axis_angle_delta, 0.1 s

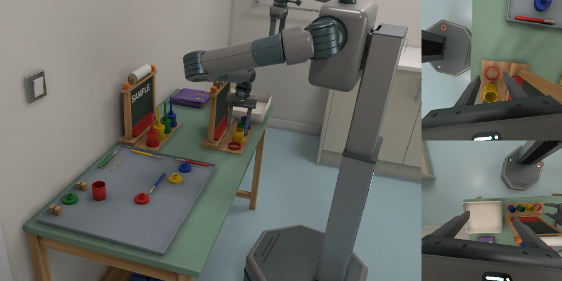R 423 -385 1190, 1 0 -100, 0 100 0, 128. L 420 28 866, 4 4 -100, 91 41 6, 66. Base. Camera -208 1606 1671, 38 -80 -46, -89 -46 6

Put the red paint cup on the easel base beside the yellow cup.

right position: 0.0 0.0 0.0; rotation: -0.95 -0.29 -0.09 0.1
left position: -0.6 8.2 0.9; rotation: 0.09 -0.22 0.97 13.9
base: 0.0 0.0 0.0
